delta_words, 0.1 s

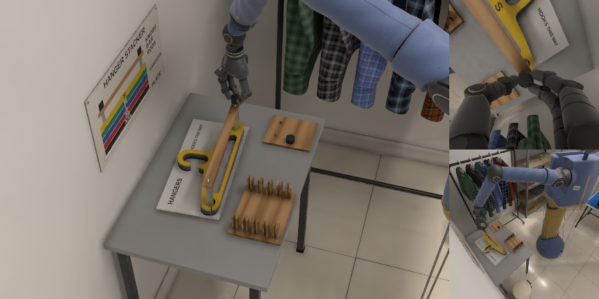R -10 1539 1806, 0 100 0, -62 0 79, 19, tips 0 -21 175, 15 22 177, -15 19 178. Base. Camera 2504, -2 71 71, 100 3 0

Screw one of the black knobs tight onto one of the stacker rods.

R left 2 down 2 near 1 tipaway 0 close 15t500525489i500478491m500479492
